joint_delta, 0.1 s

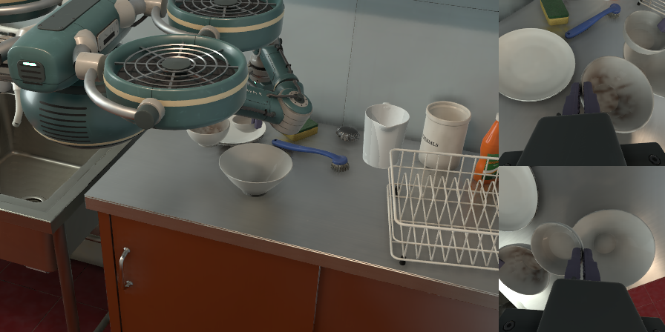R joints 38 60 -27 111 73 -105 78, 323 -286 170, 8 7 -99, -68 -73 -11, 4. L joints 57 12 -71 77 73 -48 -1, 400 -117 129, 18 -71 -68, -83 -48 28, 5. Torso joints 641. Camera -1194 -598 1031, 82 18 -54, 23 -97 3

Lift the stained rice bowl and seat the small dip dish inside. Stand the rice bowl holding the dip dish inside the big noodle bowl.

R621439375546521454620496 L499501501499502501498495
